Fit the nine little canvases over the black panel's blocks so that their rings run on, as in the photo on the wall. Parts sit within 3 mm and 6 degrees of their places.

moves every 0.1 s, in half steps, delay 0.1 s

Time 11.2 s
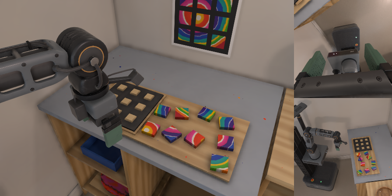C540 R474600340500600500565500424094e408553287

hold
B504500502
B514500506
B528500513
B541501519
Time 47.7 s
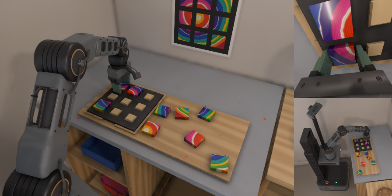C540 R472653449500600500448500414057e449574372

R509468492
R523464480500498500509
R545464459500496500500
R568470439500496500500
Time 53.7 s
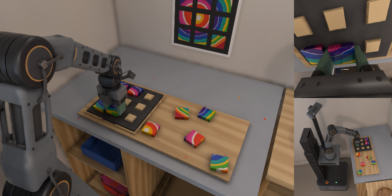C540 R469652411500600500586500448049e443556344

R500514500
R500512500
R500508500
hold
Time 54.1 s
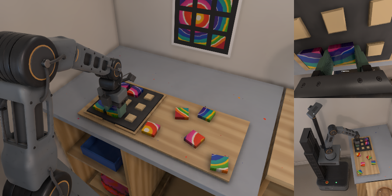C540 R469654411500600500586500448049e444557345

hold
R500500500
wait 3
R500500500500500500510
R500500500500500500507
hold
hold
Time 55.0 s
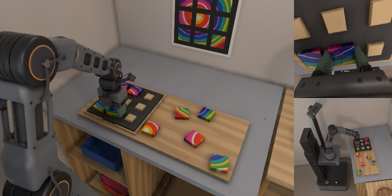C540 R469654411500600500586500448054e444557345

hold
hold
R500498500
R500490500
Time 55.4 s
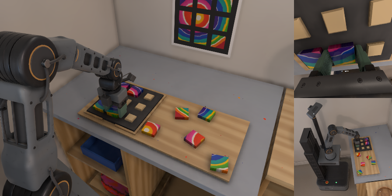C540 R469654411500600500586500448056e444557345

R502480497
R508468493500504500500
R522462484500510500509
R546464470500520500500
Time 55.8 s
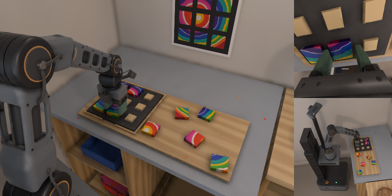C540 R470649410500600500584500446056e443556343

R569472455500530500500
R587484441498538499500
R595494434498544499500
R599500432500546500500
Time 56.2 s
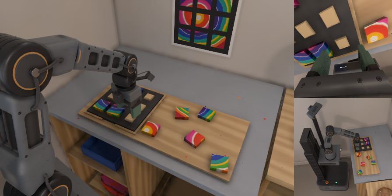C540 R488644397500600500566500425065e445554336

R599502432500544500500
R599502432498544499500
R599500432498544499500
R599500432500544500500
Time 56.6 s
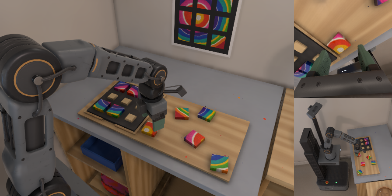C540 R507644384500600500542500409065e450555334

R599502432500546500500
R599502432498546499500
R600504434498544499500
R601508432498544499500
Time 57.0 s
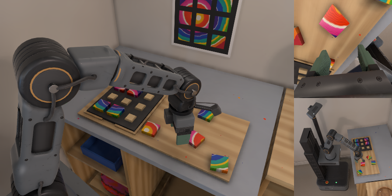C540 R530644368500600500506501400065e462558333

R599510432498544499500
R591510439498540499500
R578510449498534499500
R557508463500524500500
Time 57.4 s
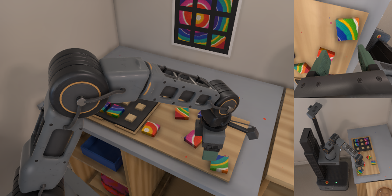C540 R547645355500600500479500402065e471562332

R532504479501514498500
R512502491500506497500
R504500498498502499500
hold
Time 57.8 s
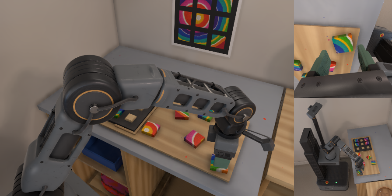C540 R553646351500600500470500405065e477565331

hold
R498514499
R500526497
R501534498
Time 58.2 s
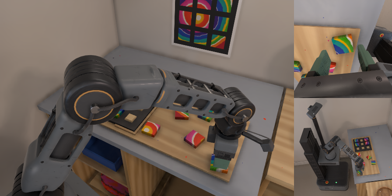C540 R553648351500600500470500405065e477565331

R501534498
R498532499
R498526499
R500516500
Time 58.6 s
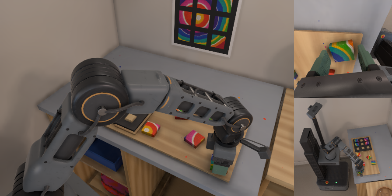C540 R553656351500600500470500405065e480568332

R502508501500500500479
hold
hold
R500500500
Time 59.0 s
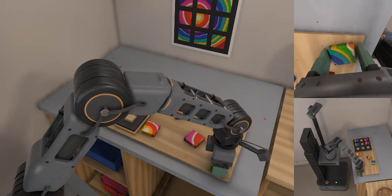C540 R554657351500600500470500405061e481568332

hold
hold
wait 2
R500498500500500500492
R500488500
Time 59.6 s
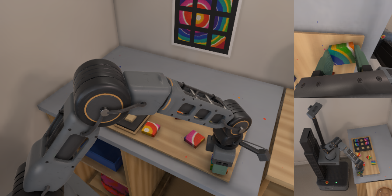C540 R554657351500600500470500405050e481568332

R499474502
R495460506500496500500
R489452517500490500500
R472452542500480500500
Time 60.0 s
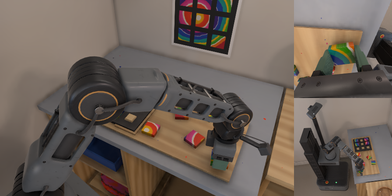C540 R553650352500600500472500404050e479566332

R455460567500470500500
R442476587500460500500
R435490599502452501500
R429500604502448501500
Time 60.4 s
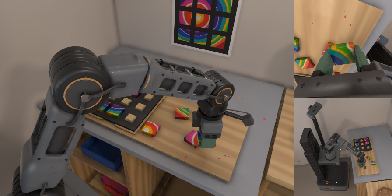C540 R543643367501600500497500400049e471563335

R430500603500450500500
R430500605500450500500
R430500605502450501500
R430502605502450501500
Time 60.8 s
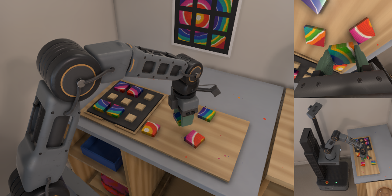C540 R528643390501600500534499406049e465562342

R430504605500450500500
R430506605500450500500
R432508604502450501500
R436510598502452501500
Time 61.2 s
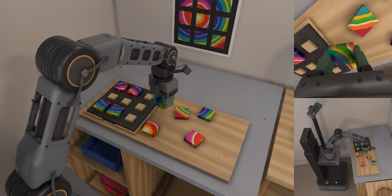C540 R511644416501600500570500429049e461565354

R442510587500458500500
R457506565500470500500
R474504540502482501500
R491502518502492501500
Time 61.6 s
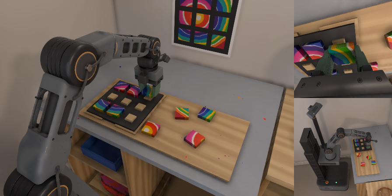C540 R501646431500600500585500447049e459569362

hold
hold
R501498498500500500500
R501500498
R500510497
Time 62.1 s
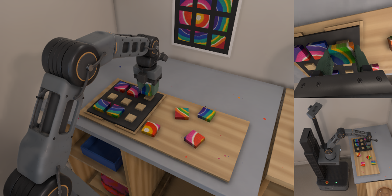C540 R501646431500600500586500448049e459569362

R501520496
R500524497
R500524500
R500522500
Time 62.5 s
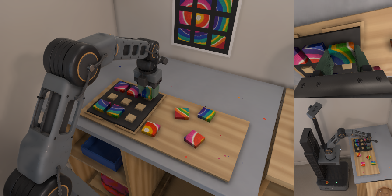C540 R501650431500600500585500448049e460570363

R500518500
R500514500
R500512500
hold
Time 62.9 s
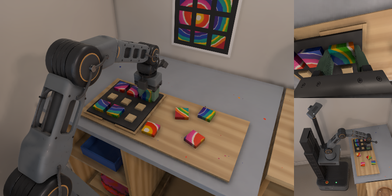C540 R501654431500600500586500448049e461571364

hold
R500502500500500500510
R500502500500498500507
hold
R500502500500500500500
hold
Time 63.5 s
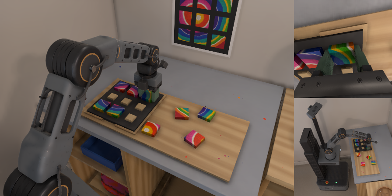C540 R501654431500600500586500449049e461571364

hold
hold
R500490500
R501480498
R509470495
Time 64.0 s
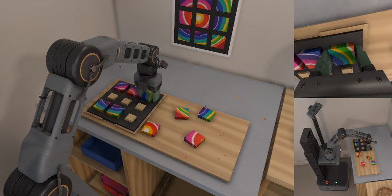C540 R501653431500600500586500449056e460570363

R521464489500502500509
R548464477
R578470465500504500500
R604484452500506500500
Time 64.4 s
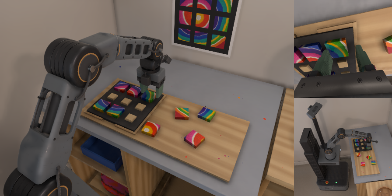C540 R506646428500600500585500448056e462569361

R618496443500506500500
R624504439500506500500
R624508439500506500500
R618510443500506500500
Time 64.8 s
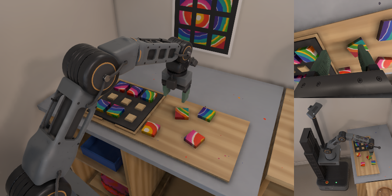C540 R533645415500600500583500444065e476575358

R606510449498506499500
R574508464
R546504477
R520500490
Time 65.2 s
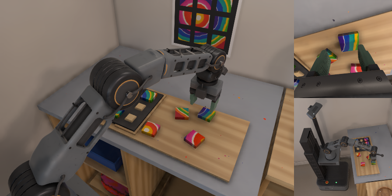C540 R552646405500600500581500441065e484582357

R507500498
hold
R499500502500502500500
hold
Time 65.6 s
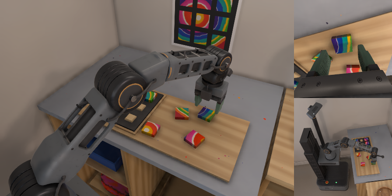C540 R554647404500600500581500441065e486583356

hold
R500512500
R502526501
R502534501
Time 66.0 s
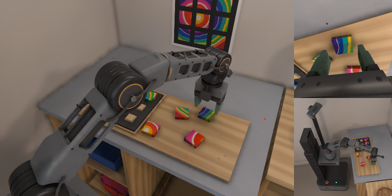C540 R555649404500600500580500440065e486584357

R500536500
R498530499
R498524499
R500516500
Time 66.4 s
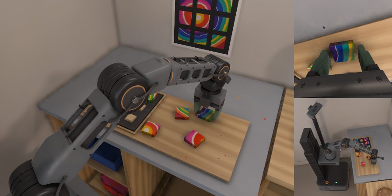C540 R554656404500600500580500440065e487586357

R500510500500500500479
hold
hold
hold
